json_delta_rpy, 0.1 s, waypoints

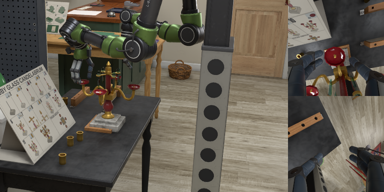R 306 -350 961, -22 -42 -88, -35 -81 47, 65, tips 0 -42 146, 12 40 146, -12 40 147. L 458 -6 955, -2 -1 -100, -32 -95 1, 64, tips 0 41 145, 12 -40 147, -12 -40 147. Base. Camera -165 1730 1491, 19 -93 -32, -98 -21 3

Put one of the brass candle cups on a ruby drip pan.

{"right": {"position": {"x": -0.7, "y": 0.7, "z": 0.4}, "rotation": {"roll": 0.4, "pitch": 0.0, "yaw": 0.1}, "grip": 0.52, "thumb": {"thumb_x": 0.0, "thumb_y": -0.6, "thumb_z": 0.0}, "index": {"index_x": 0.0, "index_y": 0.3, "index_z": 0.0}, "middle": {"middle_x": 0.0, "middle_y": 0.3, "middle_z": 0.0}}, "left": {"position": {"x": -4.1, "y": 19.6, "z": 30.0}, "rotation": {"roll": -0.9, "pitch": 0.6, "yaw": 5.5}, "grip": 0.52, "thumb": {"thumb_x": 0.0, "thumb_y": -0.2, "thumb_z": -0.1}, "index": {"index_x": 0.0, "index_y": -0.3, "index_z": 0.0}, "middle": {"middle_x": 0.0, "middle_y": 0.0, "middle_z": -0.1}}, "base": {"forward": 0.8, "left": -0.1, "turn_left": 0.0}}
